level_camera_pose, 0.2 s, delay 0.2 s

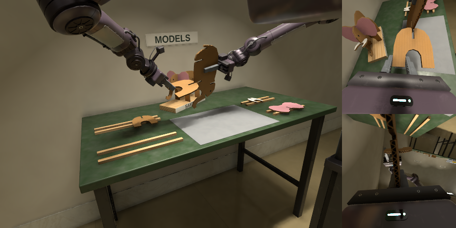R 144 114 846, -87 14 -46, 49 30 -82, 6. L -16 171 820, 56 63 53, 46 29 -84, 34. Base. Camera 363, -2 35 94, 100 7 0
R536529461413514454549530418006 L496543455556563553546529416034 B500500500

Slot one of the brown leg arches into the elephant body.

R536529461413514454549530418000 L502542458556563553546529416021
